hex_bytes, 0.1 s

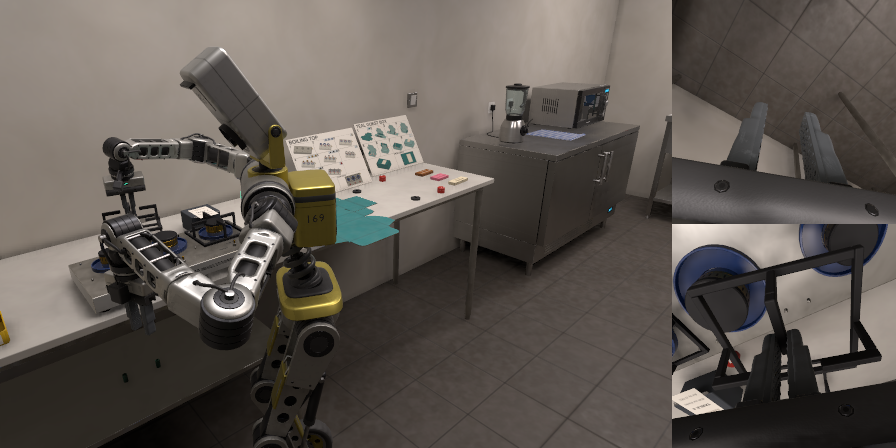R -662 489 1366, -9 98 18, -89 1 -46, 8. L -412 539 804, 0 100 0, 88 0 -47, 30. Base. Camera 702, -1 37 93, 100 3 0

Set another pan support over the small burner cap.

8BE8E27D77DA806770FFF800800800800800800BA3800800800
